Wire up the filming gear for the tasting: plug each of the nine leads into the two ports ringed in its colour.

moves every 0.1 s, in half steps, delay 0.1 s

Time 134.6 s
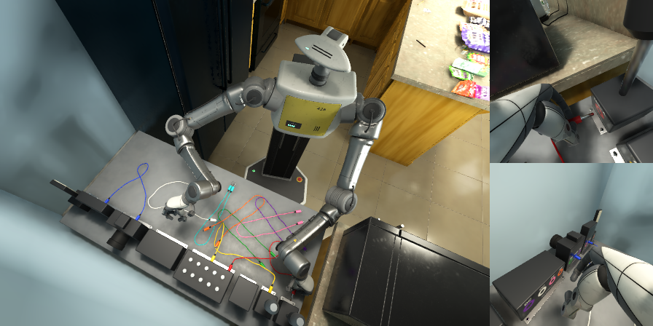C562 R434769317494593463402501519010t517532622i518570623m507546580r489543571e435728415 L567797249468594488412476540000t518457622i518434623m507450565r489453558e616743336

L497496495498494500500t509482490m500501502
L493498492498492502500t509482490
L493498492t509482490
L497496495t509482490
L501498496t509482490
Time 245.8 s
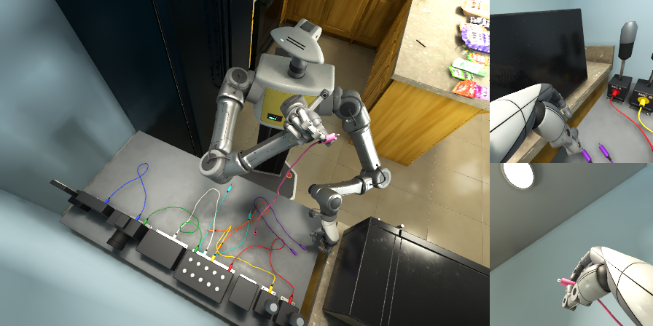C562 R548596316540475412426434485000t518543621i519565622m507548568r489547560e486682345 L589768292468593479445500583010t517468622i518430623m507453580r489457571e664749367

R497398503488506491500t504534478i509463472e523434499
R497442503491504494500t504534478e512464501
R497482503t504534478
Rt504534478
Rt504534478
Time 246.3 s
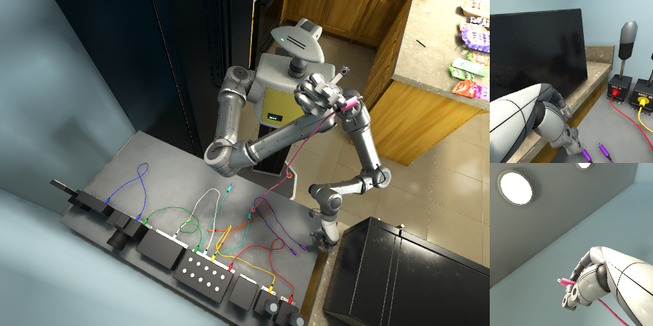C562 R548579317535467412423437493000t518543621i519565622m507548568r489547560e490672345 L589768293468593479445500583010t517468622i518430623m507453580r489457571e664748368

Rt503534478
R499498506t503534478
R498498508t503534478
R498498508t503534478
Rt503534478
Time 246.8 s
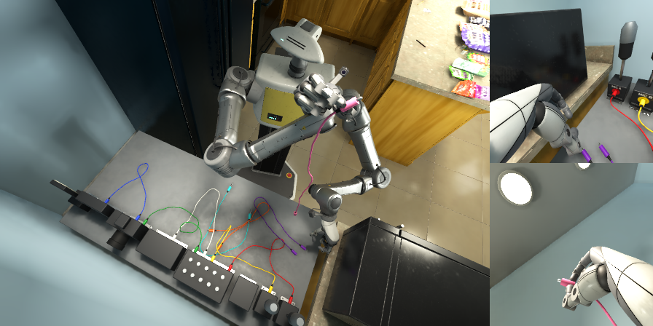C562 R548579317535466412423437494000t518543621i519565622m507548568r489547560e490672345 L589768292468593479445500583010t517468622i518430623m507453580r489457571e664748368

R497498505t503534478
Rt503534478
Rt503534478
Rt503534478
Rt503534478
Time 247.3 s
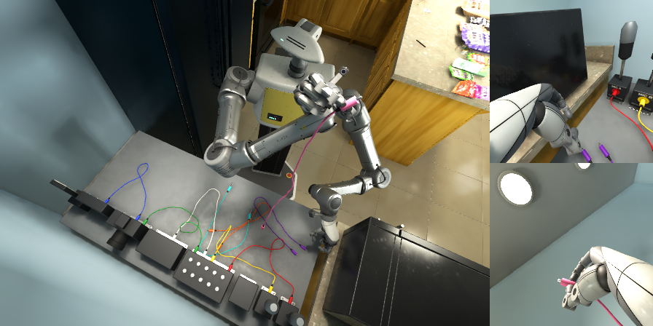C562 R548579317535466412423437493000t518543621i519565622m507548568r489547560e490672345 L589768292468593479445500583010t517468622i518430623m507453580r489457571e664748368

Rt503534478 B500498499
Rt503534478 B499496497
Rt503534478 B499495496
R492498507500500500500t503534478 B499495496
Rt503534478 B499494495
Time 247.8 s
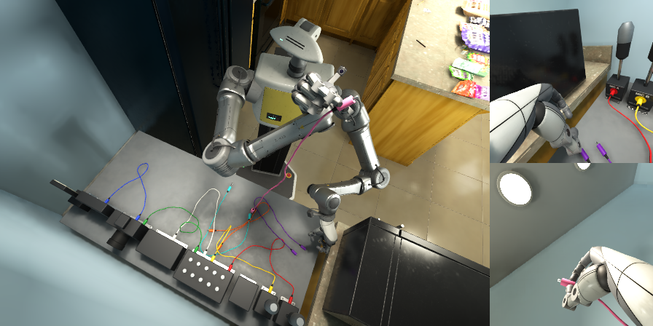C562 R545579318534466412423437494000t518543621i519565622m507548568r489547560e487672346 L586768293468593479445500584010t517468622i518430623m507453580r489457571e661748367

Rt503533479i509463473 B499493494
Rt501529483i507467478m500501499r500501499 B499492493
Rt500524487i506470482m500501498r500501498 B499491493
Rt499519490i505475486m500501497 B499490492
Rt498515493i503480490m500501499 B499490492
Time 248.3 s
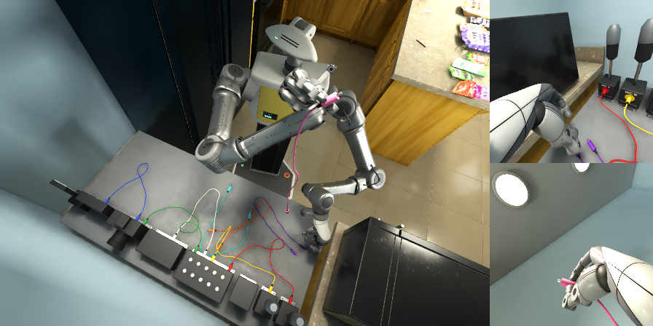C562 R539579319532467411423437496000t518542621i519564622m507549567r489547559e482672349 L580768293468593480447500585010t517468622i518430623m507453580r489457571e656748366

Rt498516493i503482491 B498490492
Rt499517492m500499502r500500501 B498490492
Rt499517492 B498490492
Rt499517492 B499490492
Rt499517492 B499490492
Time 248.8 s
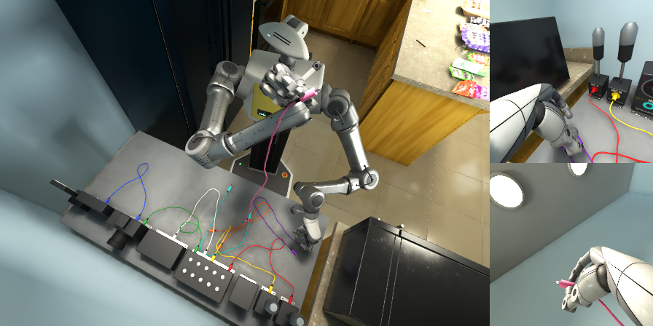C562 R528579323529467410423437498000t518540621i520563623m507549567r489547559e472672354 L568768295467593481450500587010t517468622i518430623m507453580r489457571e647748365

Rt499517492 B499490492
Rt499517492 B498491492
Rt499517492 B498492493
Rt499518493 B499493494
Rt499518493 B499493495
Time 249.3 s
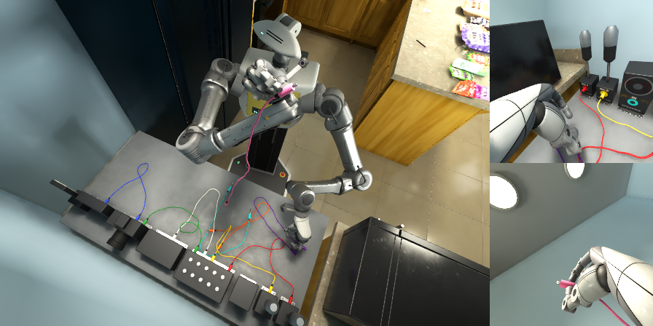C562 R520579325526467410422437501000t518539621i520562623m507549567r489547560e464672359 L559768297467593482453500588010t517468622i518430623m507453580r489457571e640748365

Rt499518493m500500501 B499494495
Rt499518492 B500495496
Rt499518492 B500497497
Rt499518492 B500498499
Rt499518492
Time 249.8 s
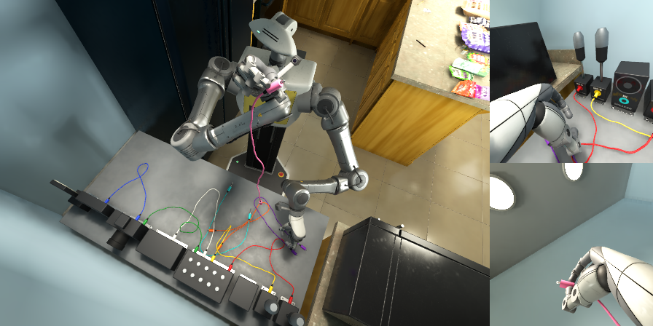C562 R515579327525467409422437502000t518540621i520562623m507549568r489547560e461672360 L554768298466593483454500589010t517468622i518430623m507453580r489457571e637748364

Rt499518492
Rt499518492 B499500499
Rt499518492
Rt499518492 B500499499
Rt499518492 B500498499
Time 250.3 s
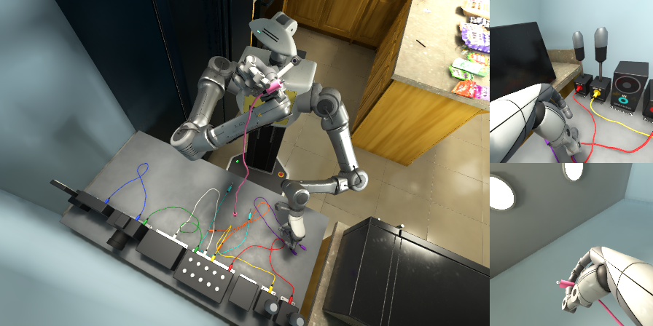C562 R515579327525467409422437502000t518540621i520562623m507549568r489547560e461672361 L554768298466593483454500589010t517468622i518430623m507453580r489457571e636748364

Rt499518492 B500498498
Rt499518492 B500498498
Rt499518492 B500497498
Rt499518492 B499497498
Rt500518492 B499497498
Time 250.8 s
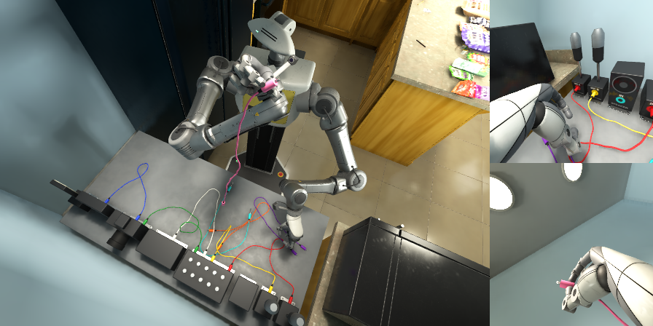C562 R513579327524467409423437502000t518540621i520562623m507549568r489547560e459672362 L552768298466593483455500589010t517468622i518430623m507453580r489457571e635748364

Rt500518492 B500496497
Rt500518492 B500496497
Rt500518492 B499496497
Rt500518492 B499496496
Rt500518493i502483492 B500496496
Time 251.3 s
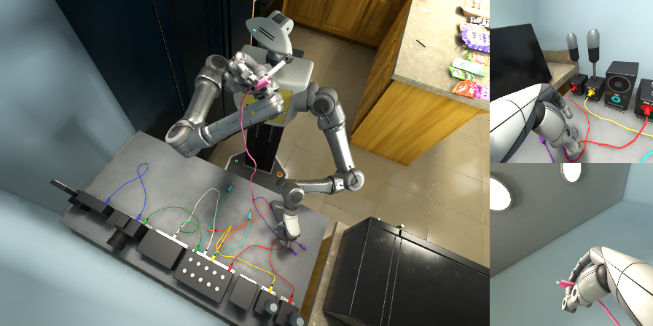C562 R509579329523467409423437503000t518540621i520563623m507549568r489547560e455672364 L548768299466593483456500590010t517468622i518430623m507453580r489457571e631748364

Rt500518493 B500496497
Rt500518492 B499495496
Rt500518491i499484491 B499495496
Rt500519491 B499495496
Rt501519491 B499495496
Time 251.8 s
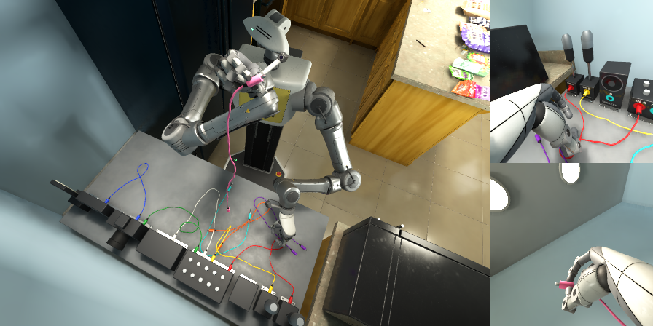C562 R506579330522467408423437504000t518539622i524562623m507549568r489547560e453672366 L544768300466593484457500590010t517468622i518430623m507453580r489457571e628748364

Rt501518491 B499494496
Rt501518491 B499494496
Rt501518492 B499495495
Rt501518492 B500495495
Rt501519492 B500495496
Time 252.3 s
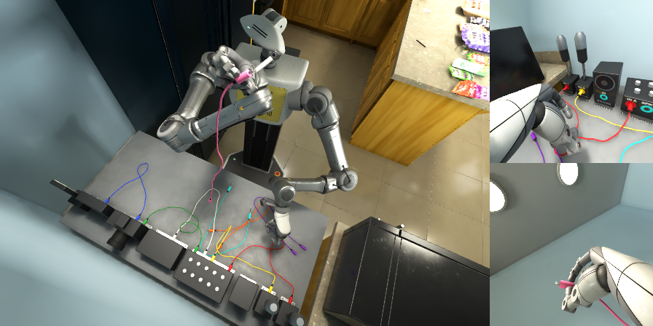C562 R500579333520467408423437506000t518539622i522562623m507549568r489547560e447672369 L538768302466593484459500591010t517468622i518430623m507453580r489457571e623748364

Rt501519492 B499495496
Rt502519491 B499495496
Rt502519491 B499495496
Rt502519491 B499495496
Rt502519491 B499495496
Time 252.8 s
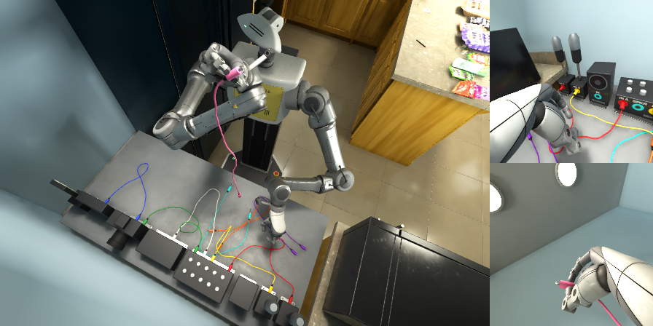C562 R496579334519467408423437507000t518539622i522562623m507549568r489547560e444672372 L533768303465593485460500592010t517468622i518430623m507453580r489457571e619748364

Rt502519491 B500495496
Rt502519491 B500495496
Rt502519491 B499495496
Rt502519491 B499496497
Rt502519491 B499496497
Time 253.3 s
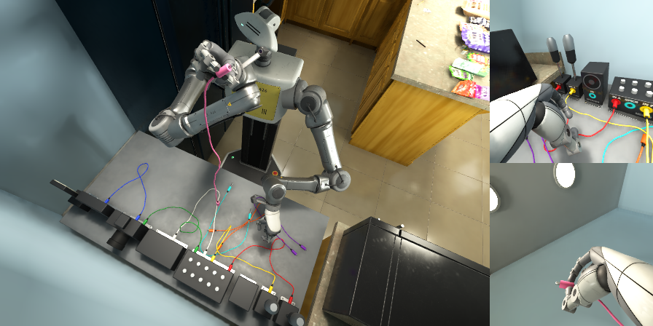C562 R492579336518467407423437508000t518539622i522562623m507549568r489547560e441672374 L528768304465593486461500592010t517468622i518430623m507453580r489457571e616748364

Rt503519491 B500497497
B500497497
B500497498
B499497498
B499498498
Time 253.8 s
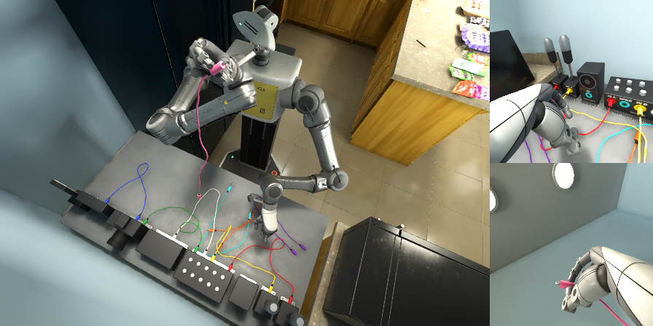C562 R489579337517467407423437509000t518539622i522562623m507549568r489547560e438672376 L525768305465593486462500593010t517468622i518430623m507453580r489457571e613748364

B500498498
B500498499
B500498499
hold
hold
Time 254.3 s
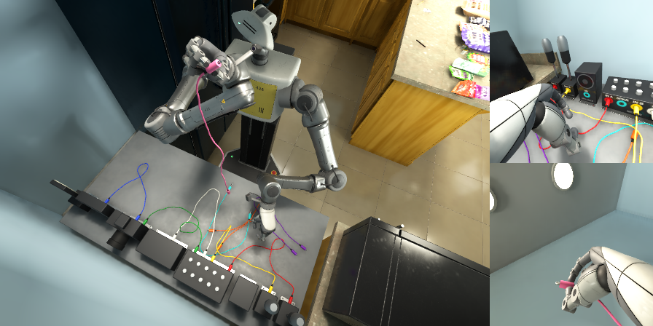C562 R487579338516467407423437509000t518539622i522562623m507549568r489547560e436672377 L523768305465593486463500593010t517468622i518430623m507453580r489457571e611748364

B500500499
B499494495
B497484487
B496478483
B497482486
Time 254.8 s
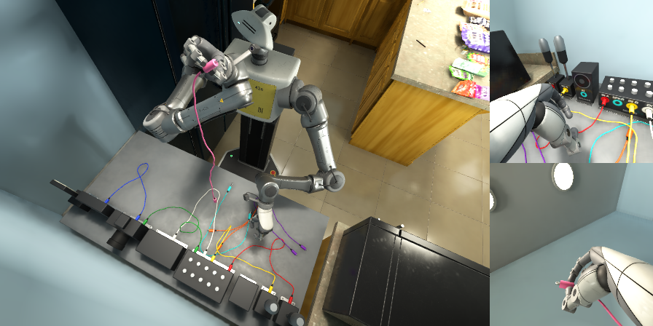C562 R482579341514467407424437511000t518539622i522562623m507549568r489547560e428672384 L516769308464592487465499594010t517468622i518430623m507453580r489457571e603748364

hold
hold
hold
hold
hold
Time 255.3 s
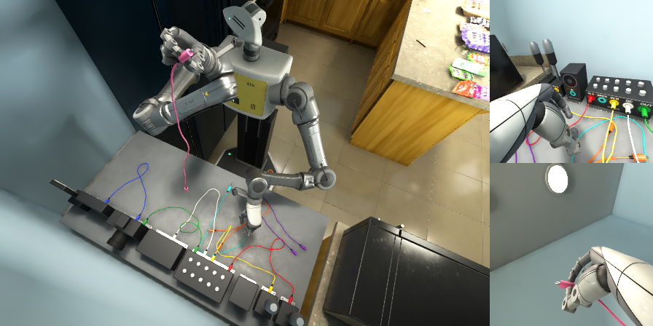C562 R476579344512467406424437512000t518539622i522562623m507549568r489547560e426672386 L510768310464593488467500594010t517468622i518430623m507453580r489457571e601748365

hold
Rt505519491
Rt505519491
Rt505519491
Rt505519491
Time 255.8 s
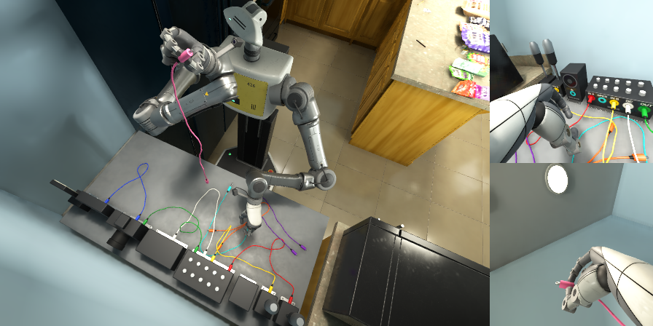C562 R475579345512467407423437513000t518539622i522562623m507549568r489547560e426672386 L509768310464593488467500594010t517468622i518430623m507453580r489457571e600748364

R494506507500500498500t506519491
R470538522503498495500t506519491
R449574534508496492500t506519491e467570509 L495496505
R437600545511496486500t506521490i501482490e462586516
R435612551514496483500t507525487i502478487r500499501e467598519
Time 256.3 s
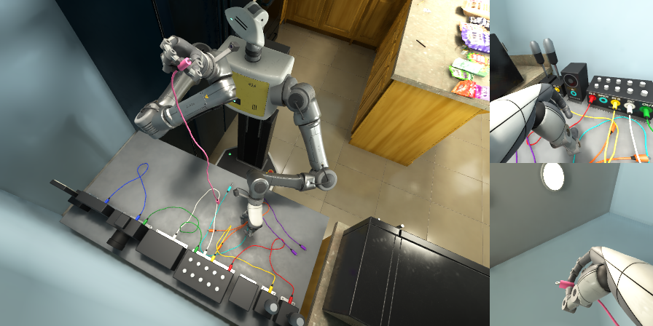C562 R469591349512470405420440509000t518539622i522562623m507549568r489547560e420685388 L509768310464593488467500594010t517468622i518430623m507453580r489457571e600748364

R435618551516494481500t507529485i503475484e470604526
R431618544519494480500t507532482i506473482e470606534
R420614527521496478500t508535479i507470478e468606544
R410610509523498479500t508538475i508467474e463606555
R401604486523500479500e463604564
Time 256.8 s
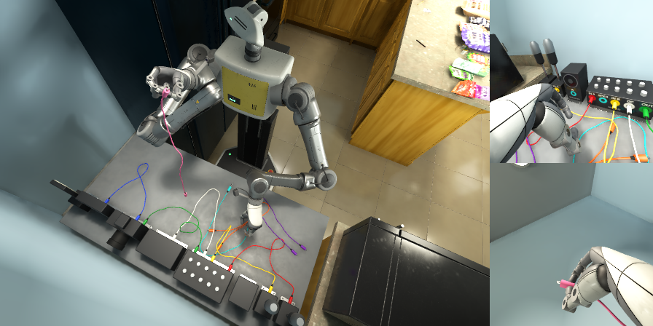C562 R449623359513483402410456495000t518540621i519562623m507549568r489546560e412714398 L510768310464593488467500594010t517468622i518430623m507453580r489457571e600748364

R396594469522502476500e464596568
R391586463522504476500t508536476e468582569
R388580469520504476500e470570569
R384580476520506476500e473560568
R383580484522508476500e476550562
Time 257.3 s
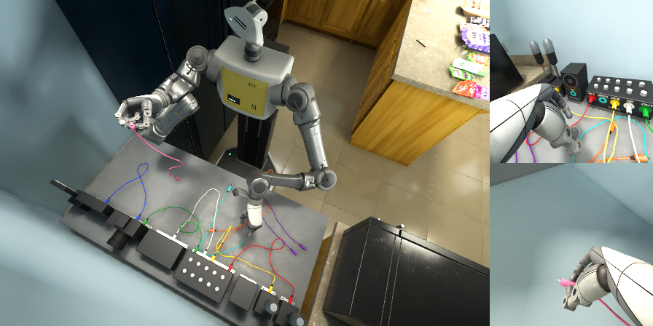C562 R419649350510500401403478490000t518542621i519564623m507549568r489546561e403735417 L509768310464593488467500594010t517468622i518430623m507453580r489457571e600748364

R385588491526508477500e478544563
R394596497527508479500e482540562
R403602503529510482500e485536560
R414610510533510483500e487534557
R429618515536510484500e492532556
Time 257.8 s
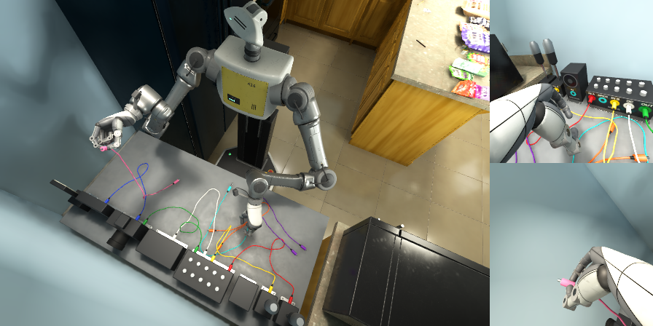C562 R390677349506523403400500494000t518543621i519565623m507549568r489546561e399746435 L509768310464593488467500594010t517468622i518430623m507453580r489457571e600748364

R442624520538510486500e496532554
R453626526538510488500e500532553
R464630533537512490500e502532554
R474630541536512494500e506532557
R481628547536512496500e512532556
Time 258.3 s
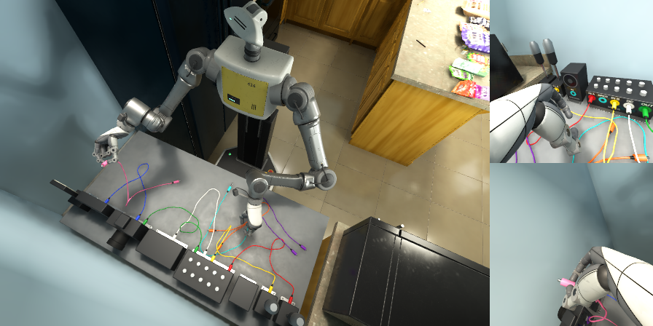C562 R376714356502554416401513506000t518543621i519565623m507549568r489546561e399756451 L509768310464593488467500594010t517468622i518430623m507453580r489457571e600749364

R481630547536514496500e515530554
R479630538533514497500e516526549
R471632520531516499500e515520536
R461632501529516500500e510512519
R453630483526516502500e509506498
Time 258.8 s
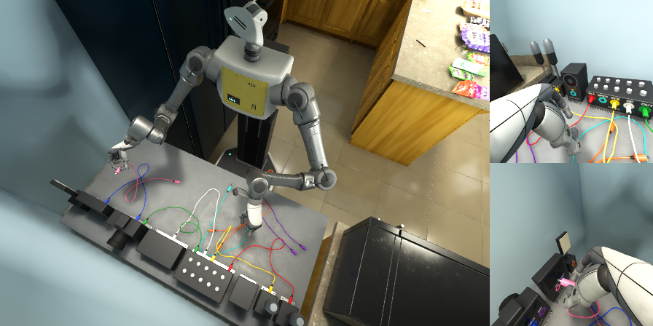C562 R369751366494577436404512524000t518543621i519565623m507549568r489546561e403763463 L509768310464593488467500594010t517468622i518430623m507453580r489457571e600748364

R447628470522516503500e509500477
R448622458516516502500e511496459
R454612451512516503500t507534477i509464473e512494447
R464592449505514503500e513490439
R472574451502512500500
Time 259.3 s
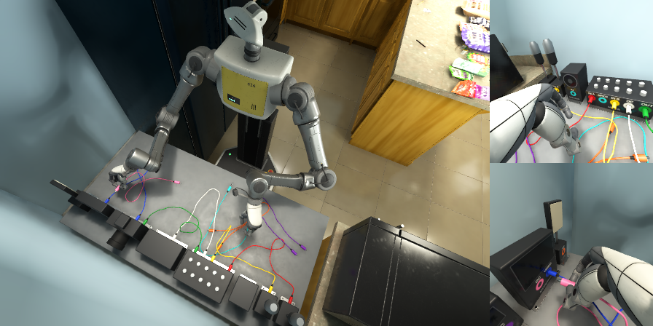C562 R355786357485587453408505539000t518543621i519565623m507549568r489546561e406762453 L509768310464593488467500594010t517468622i518430623m507453580r489457571e600748364

R479554458498508500500
R487538466
R494516482
R499500494t506534477
Rt506532479i508465476r500500499
